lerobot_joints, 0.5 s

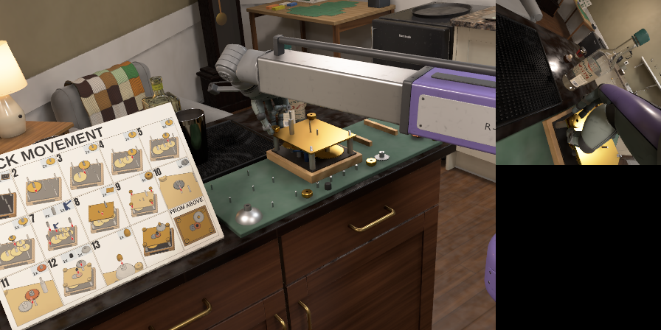R joints -36 93 299 -39 -93 69, 748 375 103, -13 -16 -98, 78 -62 0, 28, tips 15 26 121, 24 69 123, 6 69 123, -8 30 73, -17 31 63. Torso joints 710. Base. Camera -411 626 599, 88 -13 -45, -21 -97 -12
{"j1.pos": -36.5, "j2.pos": 93.2, "j3.pos": 299.3, "j4.pos": -38.6, "j5.pos": -92.5, "j6.pos": 68.9, "grip.pos": 30, "thumb_x.pos": 15.1, "thumb_y.pos": 25.6, "thumb_z.pos": 121.5, "index_x.pos": 24.3, "index_y.pos": 69.0, "index_z.pos": 123.0, "middle_x.pos": 5.7, "middle_y.pos": 69.0, "middle_z.pos": 122.9, "ring_x.pos": -8.1, "ring_y.pos": 30.2, "ring_z.pos": 73.2, "little_x.pos": -17.0, "little_y.pos": 31.0, "little_z.pos": 63.4, "t1.pos": 709.9, "forward.pos": 0.0, "left.pos": 0.0, "turn_left.pos": 0.0}

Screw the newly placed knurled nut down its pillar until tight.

{"j1.pos": -32.4, "j2.pos": 93.7, "j3.pos": 210.7, "j4.pos": -22.0, "j5.pos": -61.8, "j6.pos": 17.9, "grip.pos": 27, "thumb_x.pos": 15.0, "thumb_y.pos": 28.2, "thumb_z.pos": 122.5, "index_x.pos": 24.1, "index_y.pos": 65.8, "index_z.pos": 123.0, "middle_x.pos": 6.7, "middle_y.pos": 65.9, "middle_z.pos": 122.9, "ring_x.pos": -8.3, "ring_y.pos": 31.0, "ring_z.pos": 78.3, "little_x.pos": -18.4, "little_y.pos": 32.9, "little_z.pos": 70.6, "t1.pos": 709.9, "forward.pos": 0.0, "left.pos": 0.0, "turn_left.pos": 0.0}
